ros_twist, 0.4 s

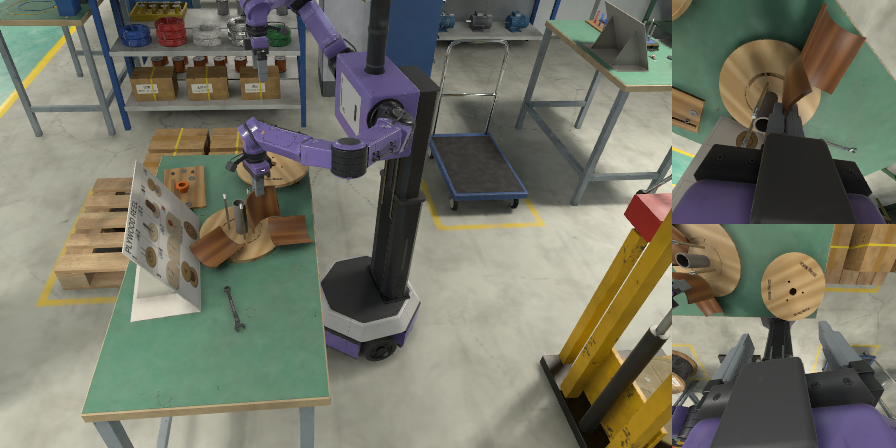R 402 -135 1297, 0 0 -100, 0 -100 0, 94. L 485 167 1039, 0 0 -100, -27 96 0, 7. Base. Camera 656 1408 1981, -25 -71 -66, -95 30 3

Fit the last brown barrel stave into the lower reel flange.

right_twist: {linear: {x: 0.000, y: 0.000, z: 0.000}, angular: {x: 0.00, y: 0.00, z: 0.00}}
right_gripper: {position: 0.094}
left_twist: {linear: {x: -0.026, y: 0.010, z: 0.056}, angular: {x: 0.00, y: 0.00, z: 0.00}}
left_gripper: {position: 0.006}
cmd_vel: {linear: {x: 0.000, y: 0.000}, angular: {z: 0.000}}
